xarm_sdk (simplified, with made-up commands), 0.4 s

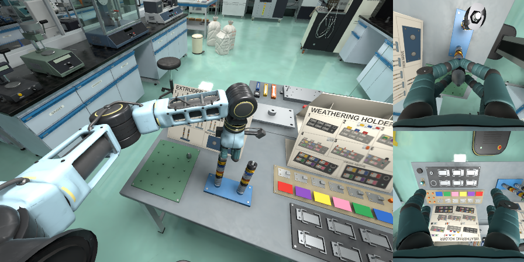R 358 -425 433, 0 0 -100, 0 100 0, 112, tips 19 -66 131, 19 66 131, -19 66 131, -19 -66 131. L 470 31 236, 0 0 -100, -97 -22 0, 0, tips 19 8 127, 19 -5 126, -19 -18 131, -19 18 130. Base. Head 19 46. Camera 129 27 687, 66 22 -72, 32 -95 0
right.set_servo_cartesian([358.4, -424.7, 433.3, -180.0, -0.1, -179.9])
right.set_gripper_position(850)
right.move_thumb(18.6, -65.9, 131.2)
right.move_index(18.6, 65.7, 131.2)
right.move_middle(-18.6, 65.7, 131.2)
right.move_ring(-18.6, -65.7, 131.2)
left.set_servo_cartesian([469.6, 31.2, 236.5, -179.8, -0.1, -77.0])
left.set_gripper_position(0)
left.move_thumb(18.6, 8.2, 127.1)
left.move_index(18.6, -4.7, 125.7)
left.move_middle(-18.6, -18.0, 130.6)
left.move_ring(-18.6, 17.6, 130.2)
base.move(0.0, 0.0, 0.0)
head.move(18.8, 45.9)

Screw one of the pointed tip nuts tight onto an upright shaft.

right.set_servo_cartesian([359.6, -428.0, 431.7, -180.1, -0.1, -180.0])
left.set_servo_cartesian([453.0, 32.3, 236.1, -179.9, -0.1, -137.5])
left.move_thumb(18.6, 4.3, 125.6)
left.move_index(18.6, 1.5, 122.6)
left.move_middle(-18.6, 2.7, 121.7)
left.move_ring(-18.6, -2.3, 121.5)
base.move(0.1, -0.2, -0.1)
